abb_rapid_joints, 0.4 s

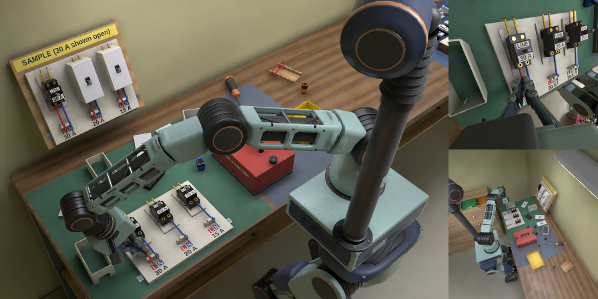R joints -65 67 7 54 -15 83 74, 281 495 842, 0 -42 -91, 0 -91 42, 3. Torso joints 365. Base. Camera -398 763 1920, 55 -44 -71, -62 -79 1
MoveAbsJ [-64.8,67.2,6.6,54.1,-15.1,82.8,73.6], vmax, fine, tool0;
g_MoveTo 2.9;
Set_torso [364.7];
Set_base [0.0,0.0,0.0];

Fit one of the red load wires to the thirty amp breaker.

MoveAbsJ [-64.5,67.9,6.5,52.9,-15.2,83.2,73.0], vmax, fine, tool0;
g_MoveTo 0.0;
Set_base [-0.1,-0.1,0.0];
